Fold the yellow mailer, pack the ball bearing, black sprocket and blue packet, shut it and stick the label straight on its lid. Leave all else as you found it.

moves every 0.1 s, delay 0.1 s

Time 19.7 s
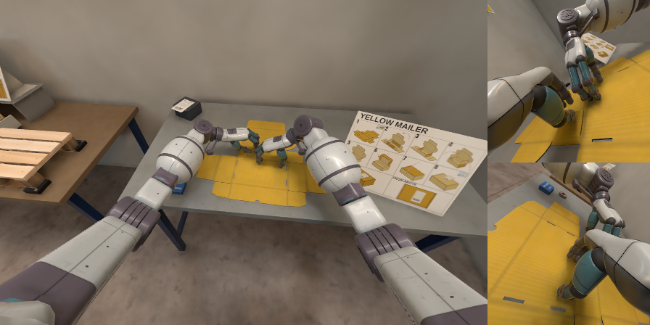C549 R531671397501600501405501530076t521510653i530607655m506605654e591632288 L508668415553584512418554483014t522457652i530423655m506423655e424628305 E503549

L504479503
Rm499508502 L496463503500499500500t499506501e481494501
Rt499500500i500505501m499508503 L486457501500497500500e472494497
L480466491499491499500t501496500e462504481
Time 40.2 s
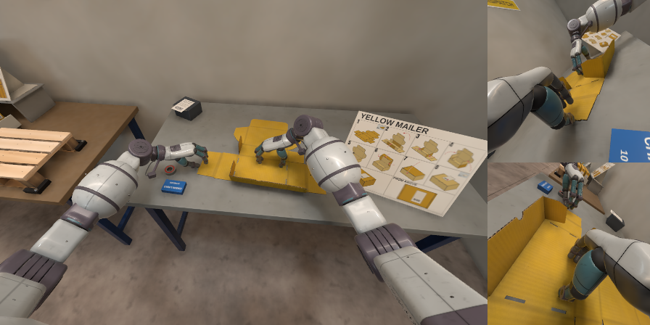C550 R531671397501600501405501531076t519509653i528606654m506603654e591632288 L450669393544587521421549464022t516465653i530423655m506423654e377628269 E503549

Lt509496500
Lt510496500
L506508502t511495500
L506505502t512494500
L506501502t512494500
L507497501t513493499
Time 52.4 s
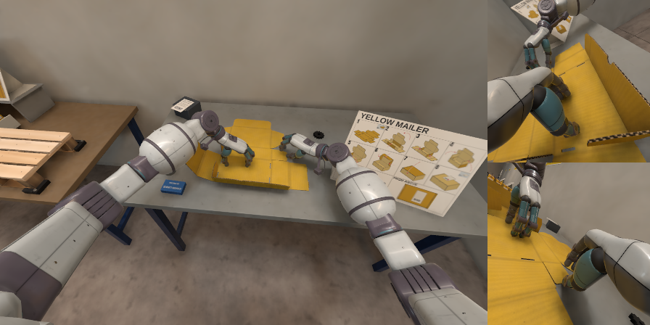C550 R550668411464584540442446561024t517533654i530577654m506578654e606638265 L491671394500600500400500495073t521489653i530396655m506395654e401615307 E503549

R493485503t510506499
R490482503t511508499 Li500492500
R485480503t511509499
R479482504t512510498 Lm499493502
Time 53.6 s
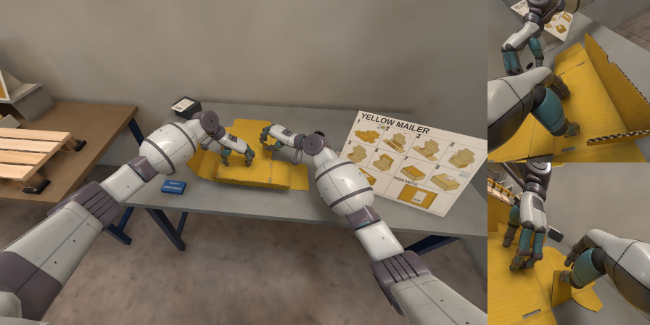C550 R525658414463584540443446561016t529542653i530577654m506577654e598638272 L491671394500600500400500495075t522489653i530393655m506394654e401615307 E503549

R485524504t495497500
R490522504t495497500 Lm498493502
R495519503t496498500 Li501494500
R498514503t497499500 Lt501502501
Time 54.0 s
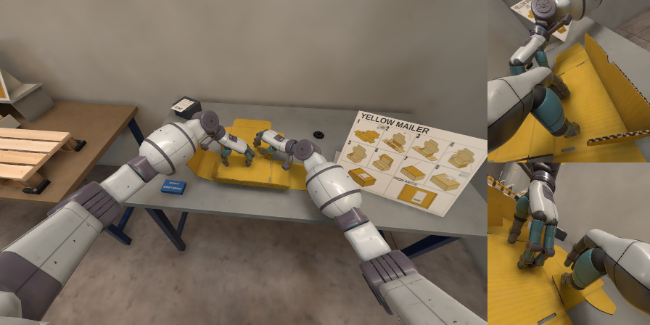C550 R519666415463584540443445561018t523539653i530577654m506577654e593640273 L491671394500600500400500495075t522489653i529393655m506394654e401615307 E503549

Li501495501
Rt498496501
Rt498494501 Lt501502500
Rt497493501 Lt501500500i500498500m500499501
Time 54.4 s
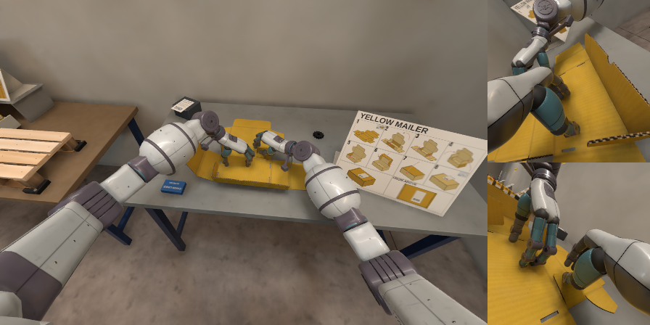C550 R519667415463584540443445561014t522543652i530577654m506577654e592641273 L491671394500600500400500495075t521490654i530394655m505394655e401615307 E503549

R498503504t497488502i500503500m500504500 Lt500494500i500503500m500502500
R495491504t497484502i500506500m500506500 Lt501488499i500508499m500505499
R498475504t498483502 Lt501486499
R506460503500499500500t499488501 Lt501488500m500503500
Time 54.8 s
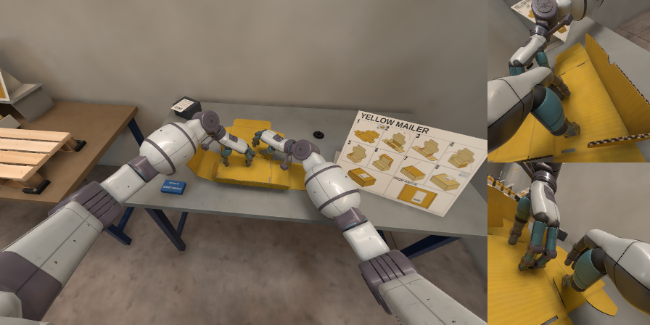C550 R518664415463584540443446561029t519532654i530582654m506582654e592641273 L491671394500600500400500495073t521489653i530395654m505396654e401615307 E503549

R513458503498496498500t501495500 Lt500493500i500505500m500501500
R515470503493491496500t502504499 Lt500497500i500503500m500499500
R513483506490487494500t502507499 Lt500498500i500502501
R512492507489486493500t501507499 Lt500499500i500501501m500498501
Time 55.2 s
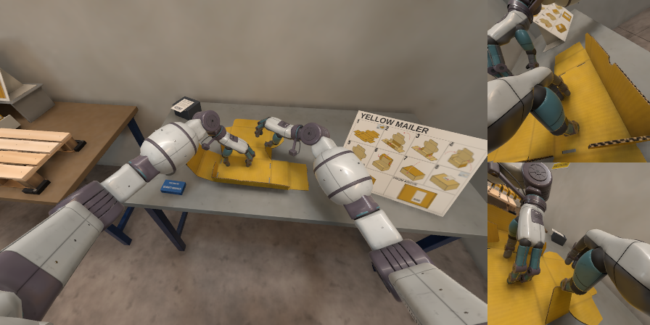C550 R523649415463587533436451559036t520527653i530583654m506583654e598635278 L491671394499600500400499495069t521486653i530395654m505397654e402615307 E503549

R510496507489485493500t501504500 Lt500501500
R509499506488485493500
R508500507488485493500 Lt500502500i499500500
R508501508489485493500
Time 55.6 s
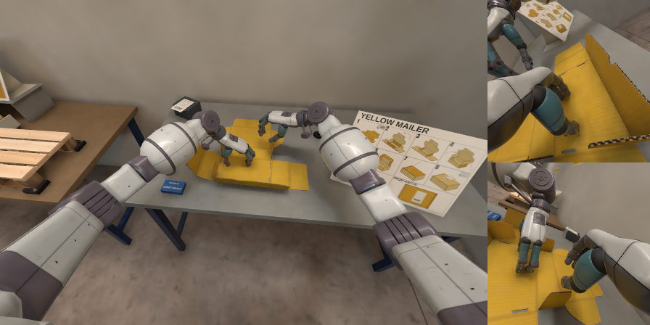C550 R527647415468594512421466551030t521533653i530583654m506583654e600623291 L491671394500600500400500495069t521486653i530395654m506397654e402615307 E503549

R507501508489485493500 Lt500502500
R507502507489486493500
R507502507488486493500 Lt500502500m500497501
R507504506489486493500
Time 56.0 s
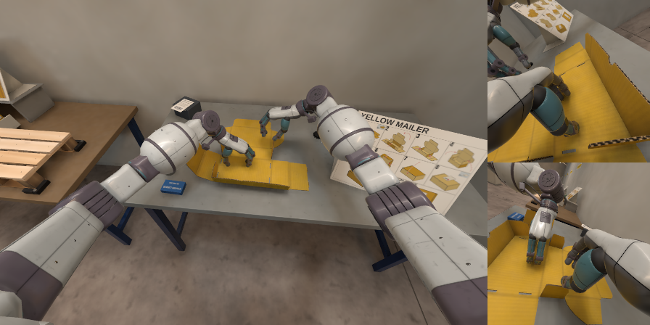C550 R530647416476597493409481538030t521533653i530583654m506583654e595611305 L491671394500600500400500495070t521487653i530395654m505397654e402615307 E503549

R506505506489486492500
R506509505489485492500
R505514503490486493500
R503527498492489494500
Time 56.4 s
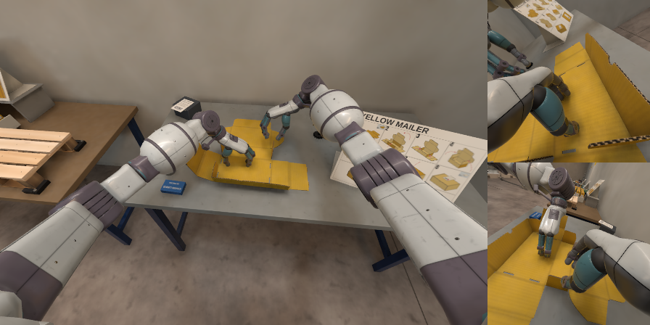C550 R534648417489596475402494520030t521533653i530583654m506583654e584597319 L491671394500600500400500495070t521486653i530395654m505397654e402615307 E503549

R502535493494493495500
R500535492 Li500500501
R500525495
R500515498
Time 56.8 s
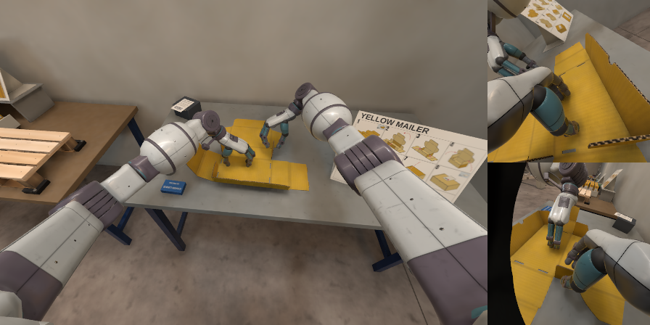C550 R535660413496595468401500512030t521533653i530583654m506583654e573591324 L492671394500600500400500495070t522486653i530395654m505397654e402615307 E503549

Lt500503500
hold
Rt500503500i500498500m500497500
Rt500505500i500496500m500495500
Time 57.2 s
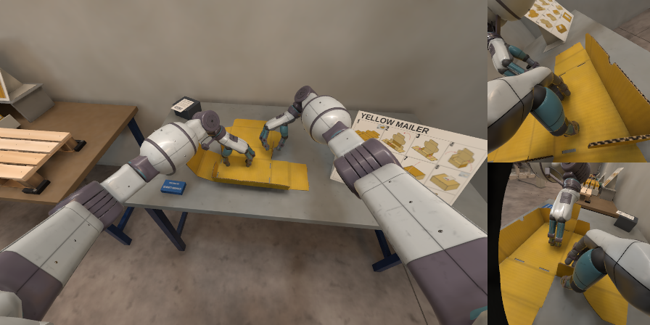C550 R535661412496595468401500512029t522533653i530583654m506583654e574593323 L491671394500600500400500495070t521486653i530395654m505397654e402615307 E503549

Rm500495500
Rt500504500i500496500m500495500
Rt500504500i500496500m500495500
Rt500504500i500496500m500495500
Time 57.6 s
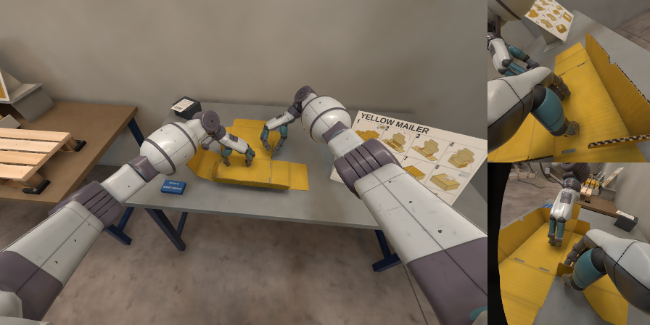C550 R535661412496595468401500512019t522538653i530579654m506577654e574593323 L491671394500600500400500495070t521486653i530395654m505397654e402615307 E503549

Rt500504500i500496500m500495500
Rt500504500i500496500m500495500
Rt500504500i500496500m500495500
Rt499504500i500496500m500495500
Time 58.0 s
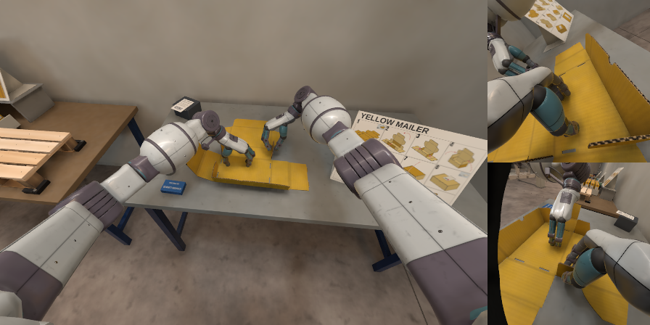C550 R535661412496595468401500512008t522543653i530573654m506570655e574593323 L491671394500600500400500495070t521486653i530395654m505397654e402615307 E503549

Rt499505500i500495500m500495500
Rt500505500i500495500
Rt500499500i500495500m500500499
Rt500504499i500499500m500497499
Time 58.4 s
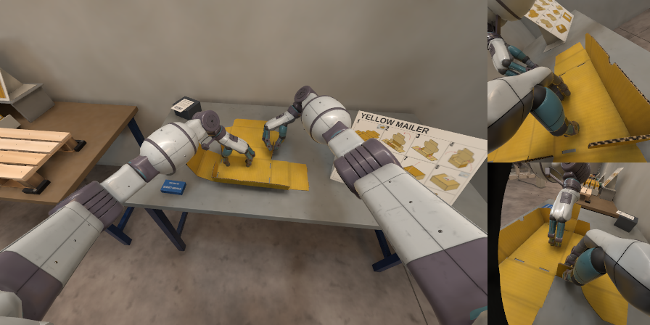C550 R535661412496595468401500512001t521546654i530567655m506567655e574593323 L491671394500600500400500495070t521486653i530395654m505397654e402615307 E503549

Rt501511496i500496498m500495498
Rt502519494i500492496m500493497
Rt502520493i500490496m501492496
R500503503
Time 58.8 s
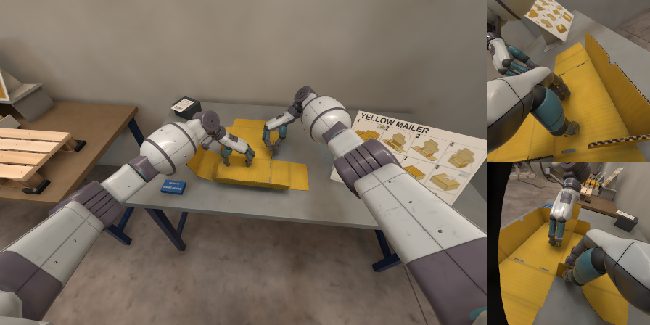C550 R535661412496595468401500512000t522548653i530567654m505567655e574593323 L491671394500600500400500495070t521486653i530395654m505397654e402615307 E503549

Ri499490496
hold
hold
hold
R500500498504500499500
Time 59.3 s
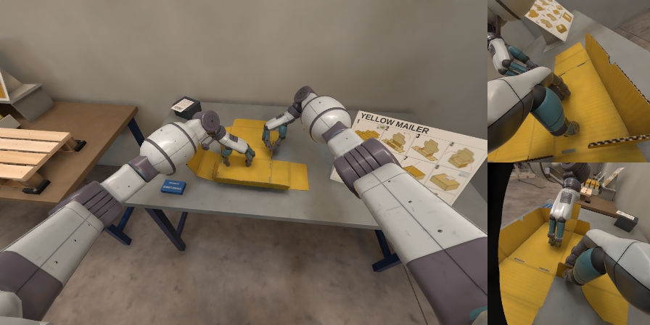C550 R535661413496595468401500512000t522548653i529567654m506567655e573593323 L491671394500600500400500495070t521486653i530395654m505397654e402615307 E503549

R499498494508500499500
R500496488511500499500e545531470
R499496486513500499500
R498496483515500499500
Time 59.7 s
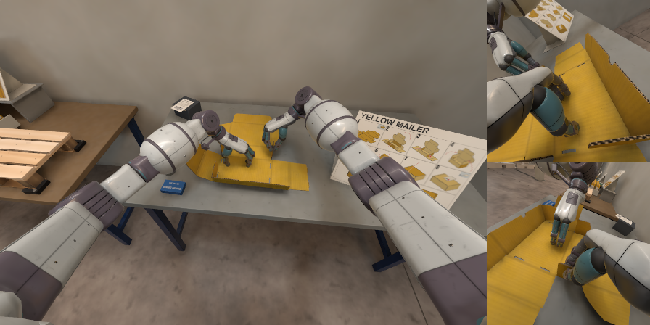C550 R535660410498598480401501512000t521548653i529566654m506567655e584601316 L491671394500600500400500495070t522487653i530395654m506397654e402615306 E503549

R497497481515500499500
R497499480515501499500
R497501480515500499500
R497503481515500499500
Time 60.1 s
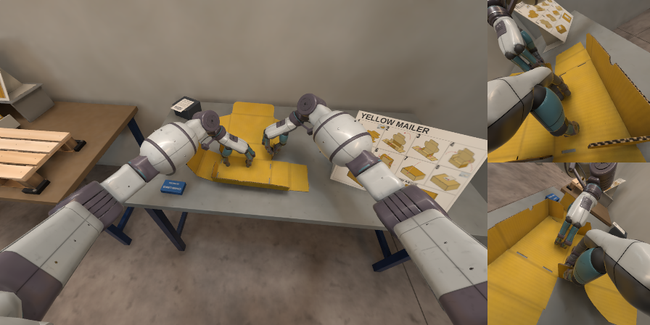C550 R534659403501600503401501513000t520548653i529566654m506566655e600611302 L491671393500600500400500495070t521487653i531396654m506397654e402615306 E503549

R497505481515500499500
R497507481515500499500
R497510481515500498500
R497512482515500498500t506519493
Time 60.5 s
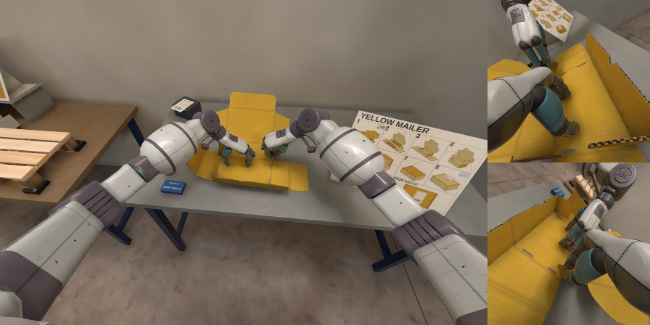C550 R533660397503597525401500512000t519548653i529566654m506566655e610618289 L492671394500600500400500495070t521487653i531396654m506397654e402615307 E503549

R498514483515500499500
R498515485514500499500
R498516487513500499500
R499517490508500499500
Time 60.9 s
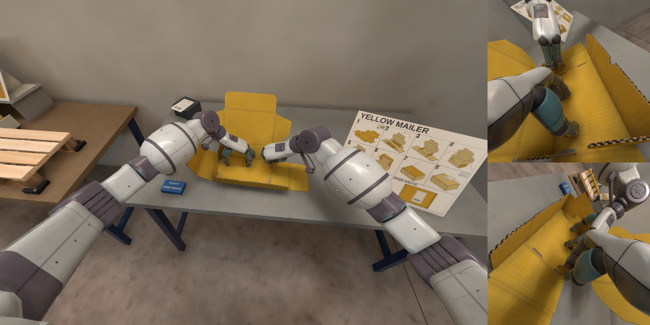C550 R532664391506588548401500512000t519549653i529566654m506567655e617625274 L491671394500600500400500495070t521487653i531396654m506397654e402615307 E503549

R499519493
R499519496
R500521498
R501521501
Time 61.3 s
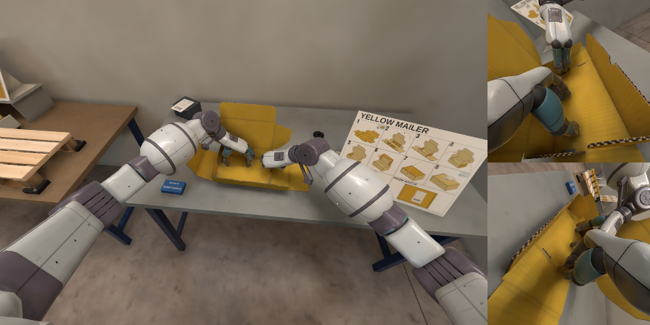C550 R532668389506586551401500512000t519549653i529566654m506567655e618627270 L492671394500600500400500495070t521486653i531395654m506397654e402615307 E503549

R501525501t504518494
R501520502
hold
hold
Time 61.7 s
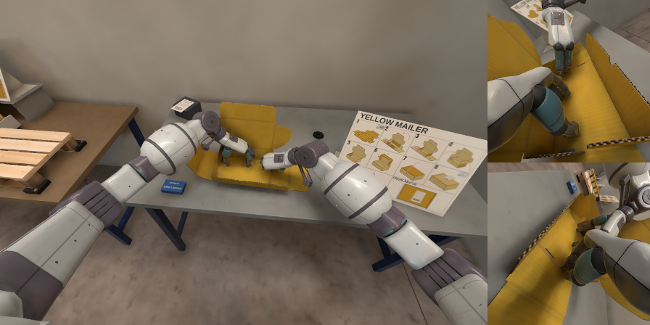C549 R532670389505586551401499512000t518548653i529566653m506566655e618628270 L492671394500600500400500495070t520486653i530395654m505396654e402615308 E503549

R501522503t505517494i500492497m500493497 L497506501i499499500
R501524503t504516495i500493498 L497491500500499504500t501507500i499496500m500495500
R502525503t504515495i501494498m500494498 L496471497499496503500t500508500i500494500m501493500
Ri501496498m500495498 L495453495499491501500t500508500i500493500m501493500e477484499
Rt504515495m500496498 L491449489498486499500
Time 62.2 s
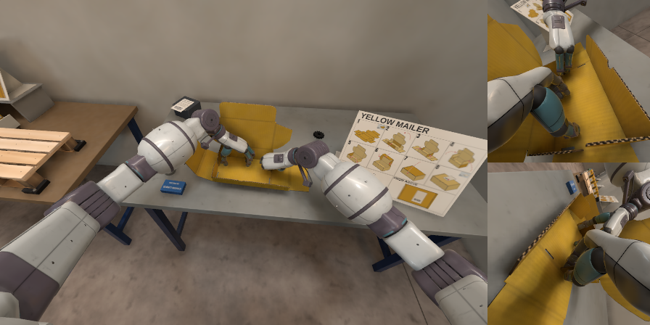C550 R531670389505586551401498512000t519546653i529564653m506565654e618628269 L490666392498600500400498493080t521492653i529391655m505391654e399614306 E503549

Ri500496499 L489452484497483498500
Rt504514496i500496500 L488454482496482497500
L487456484495481496500
R503524502 L484465492495481496500
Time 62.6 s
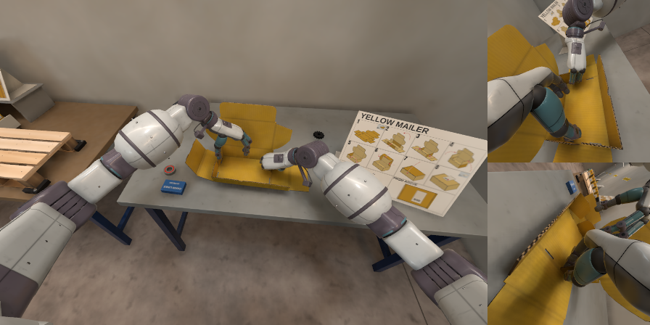C550 R531670389505586551401498512000t519546653i529564652m506565654e618628269 L487645386501600497404500471090t521497653i530387655m506387654e387609303 E503549

Ri501498499 L480476500496481497500
L476485508496481497500
L474490512496481497500
L473492514496481497500
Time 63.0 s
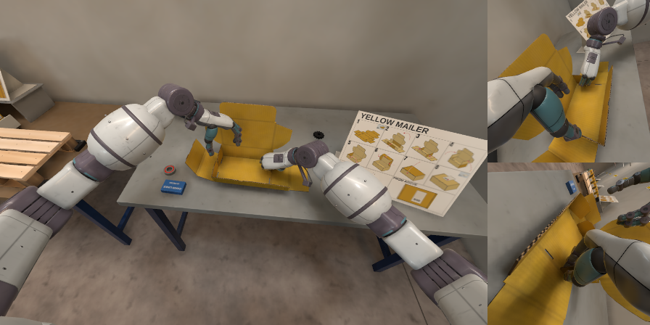C550 R531670389505586551401498512000t519546653i529564652m506565654e618628269 L479632383507600493416502446090t521497653i530387655m506387654e377606297 E503549

L474492514497481497500
L475493515497481497500
L477494516497481497500
L482497521496481497500
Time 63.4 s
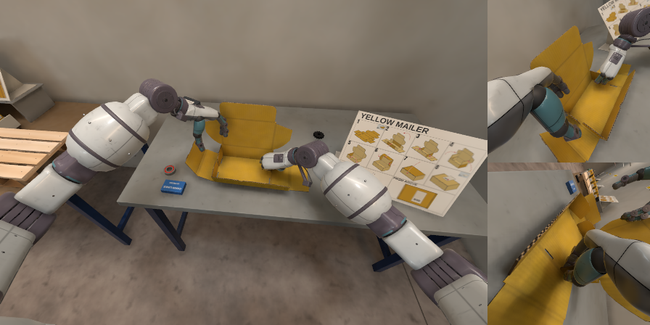C550 R531670389505586551401498512000t519546653i529564652m506564654e618628269 L468627387514599492434503425090t521497653i530387655m506387654e371605292 E503549

L486499527497481497500
L489502530497481498500
L486503527497481498500
L474506513497484498500m499499500
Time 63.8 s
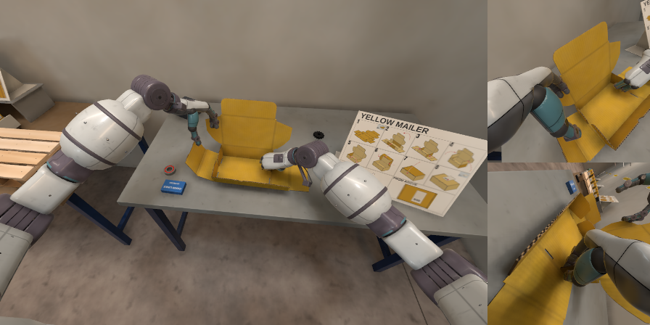C550 R531670389505586551401498512000t519546653i529564652m506564654e618628269 L462626396521598492456502410089t521497653i529387655m506387654e371605292 E503549

L460509496498489499500e474495475
L452512483499493499500e463491463
L451513477500495499500
L452515475499497500500
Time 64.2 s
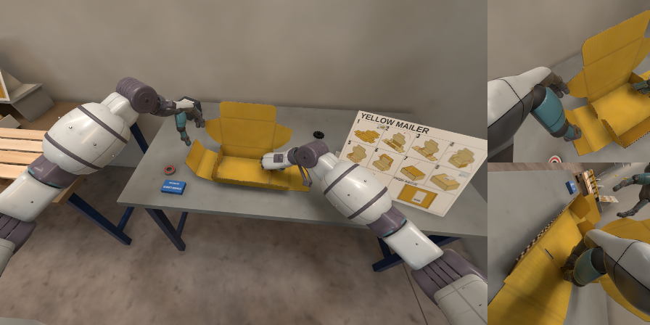C550 R531670389505586551401498512000t519546653i529564652m506564654e618628269 L447627395524597493473500404090t521498653i529387655m505387654e363603284 E503549

L455517476499497500500
L468530481
L483546485
L494556490
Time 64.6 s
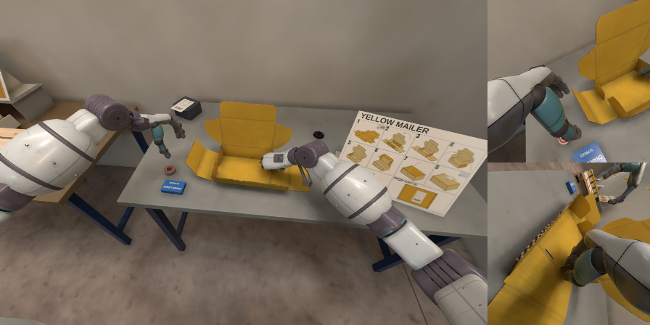C550 R531670389505586551401498512000t519546653i529564652m506564654e618628269 L430634384525597495477501403090t521498653i529387655m505387654e350598267 E503549

L499557493
L501548494
L501535496
L501519499
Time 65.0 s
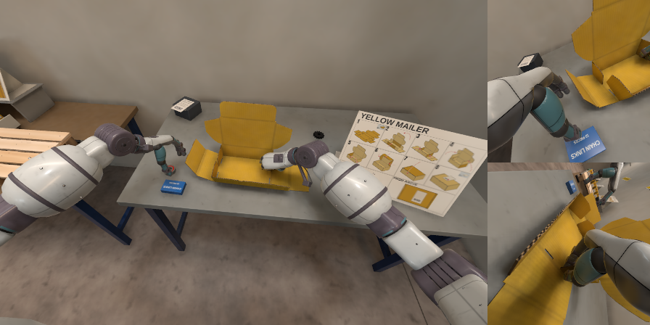C550 R531670389505586551401498512000t519546653i529564652m506564654e618628269 L428655379525597494477500403090t521498653i529387655m505387654e350604260 E503549

L501509502
hold
hold
L501503502
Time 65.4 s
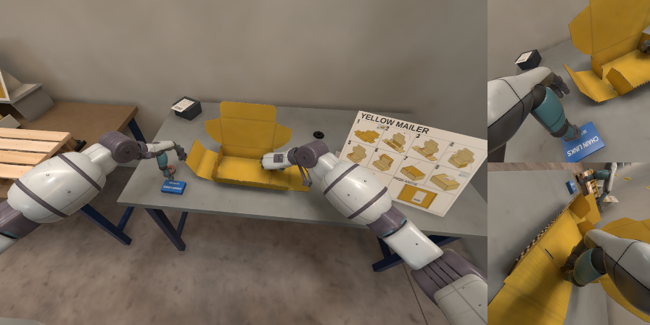C550 R531670389505586551401498512000t519546653i529564652m506564654e618628269 L428659379525597494477500403090t521498653i529387655m505387654e351605259 E503549

hold
L501503503
L501504505
hold
L501504503
L501503503
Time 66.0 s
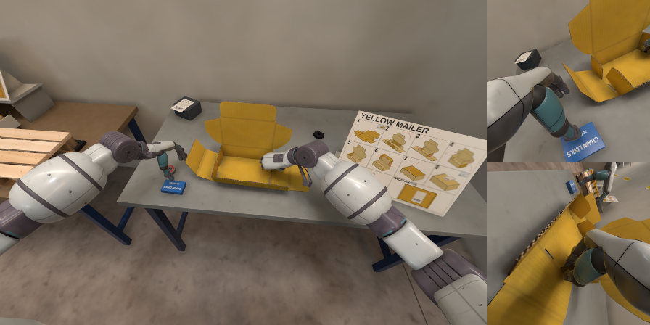C550 R531670389505586551401498512000t519546653i529564652m506564654e618628269 L428660379525597494477500403090t521498653i529387655m505387654e351605259 E503549

hold
L503504503498500500500
L511511502495502501500
L522517501492504502500
L531516499493503504500
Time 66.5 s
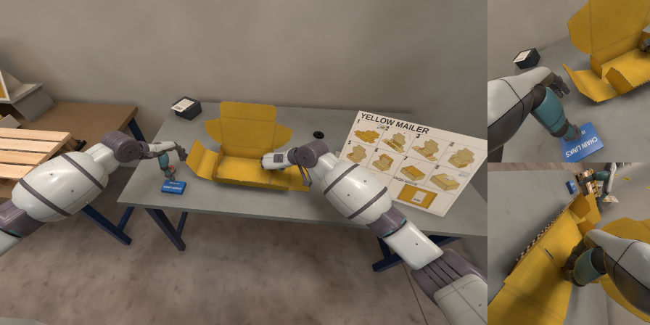C550 R531670389505586551401498512000t519546653i529564652m506564654e618628269 L430661379525597491476498403090t521498653i529387655m505387654e353606261 E503549

L536509498497501505500
L538502496503499505500
L538499495508498505500
L535495494511498505500
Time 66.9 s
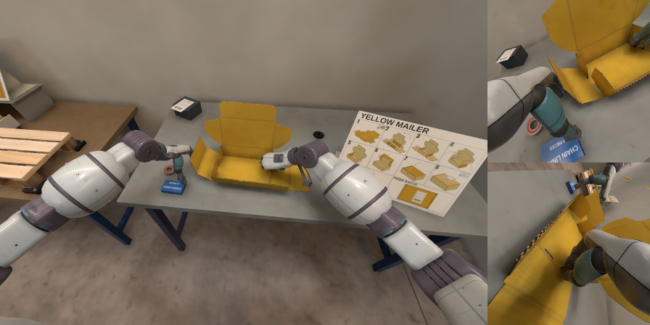C550 R531670389505586551401498512000t519546653i529564652m506564654e618628269 L443664377519597487474492404090t521498653i529387655m505386654e359612266 E503549

L533493494512499505500i501500500
L527492495511499504500
L521493495508499503500
L511495498505500502500i501501500
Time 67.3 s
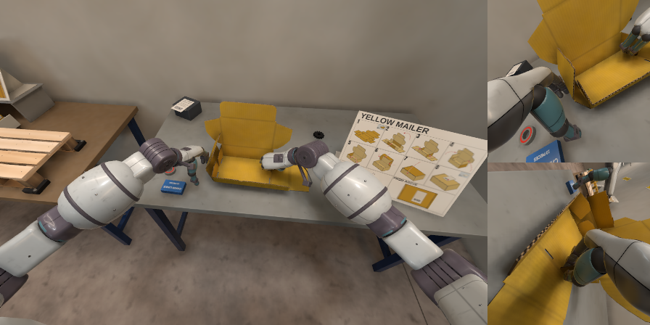C550 R531670389505586551401498512000t519546653i529564652m506564654e618628269 L455661374513599503477506403091t521498653i529386654m505386654e364619264 E503549

hold
Li501500500
hold
hold
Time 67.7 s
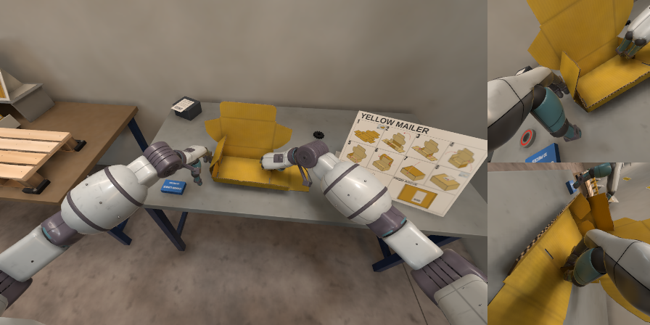C550 R531670389505586551401498512000t519546653i529564652m506564654e618628269 L458659373511599508477510403090t521498653i530387654m505386654e365620264 E503549

L502497499506499501500e497501492
L503491495513497501500
L505486491518497500500
L509486491519497499500
